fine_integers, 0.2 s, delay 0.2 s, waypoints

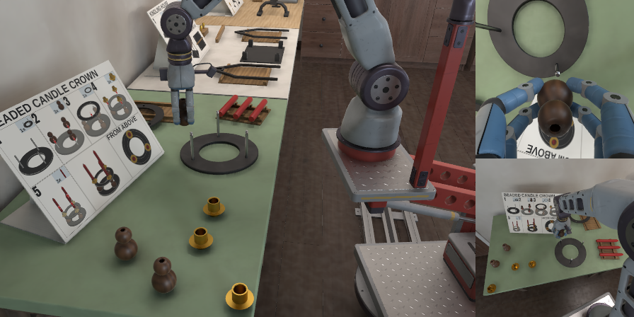R 812 -5 145, 1 0 -100, -6 100 0, 28, tips 19 -21 146, 18 23 146, -18 21 146, -18 -21 146. Base. Camera 723 1045 644, -4 -85 -52, -100 5 0
81226,-533,14506,-909,31342,-72,2796,1913,-2115,14589,1842,2281,14600,-1842,2132,14592,-1842,-2134,14613,0,0,0

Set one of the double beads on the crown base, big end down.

79624,-123,12417,-929,31345,-92,1395,1845,-1314,14368,1842,914,14127,-1842,963,14259,-1842,-882,14184,22,49,-3
